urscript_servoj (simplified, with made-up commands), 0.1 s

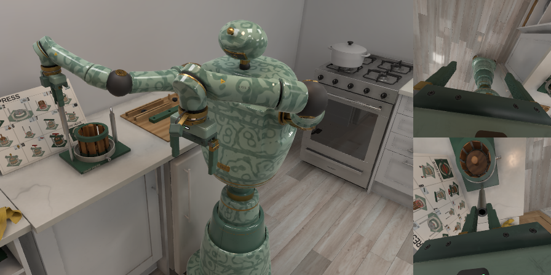R joints 102 10 72 65 36 140 56, 443 -579 297, -1 0 -100, 9 100 0, 21. L joints 130 23 -107 73 163 -121 89, 504 145 379, 0 0 -100, 0 -100 0, 110. Torso joints 396. Base. Camera 1067 614 894, -68 -52 -52, -61 79 2
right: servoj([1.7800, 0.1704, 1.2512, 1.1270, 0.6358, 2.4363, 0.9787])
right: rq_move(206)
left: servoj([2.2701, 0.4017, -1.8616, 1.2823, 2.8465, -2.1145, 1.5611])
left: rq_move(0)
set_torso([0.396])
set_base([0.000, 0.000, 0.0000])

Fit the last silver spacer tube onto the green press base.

right: servoj([1.6560, 0.1513, 1.2493, 1.2031, 0.7680, 2.3937, 0.9875])
right: rq_move(255)
set_base([0.000, 0.000, -0.0001])
